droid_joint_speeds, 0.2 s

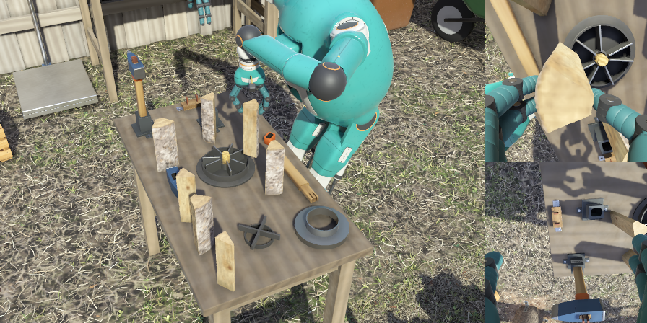R joints 107 75 -46 116 116 -112 -16, 386 -209 1112, 0 1 -100, 0 100 1, 126, tips 0 -75 146, 12 74 147, -12 74 147. L joints 100 74 -65 130 -79 91 58, 369 184 955, -2 2 -100, 93 -37 -2, 42, tips 0 29 145, 12 -31 147, -12 -30 147. Torso joints 432. Base. Camera 944 1445 1879, -31 -71 -63, -91 40 -1

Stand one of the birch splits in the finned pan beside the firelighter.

[-0.01, 0.00, 0.00, -0.01, 0.00, 0.00, -0.01, 0.00, 0.000, 0.000, 0.000, 0.000, 0.000, 0.000, 0.000, 0.000, 0.000, -0.01, -0.20, -0.07, -0.21, -0.15, 0.03, -0.02, 0.78, 0.000, 0.000, 0.000, 0.000, 0.000, 0.000, 0.000, 0.000, 0.000, 0.000, 0.000, 0.000, 0.00]
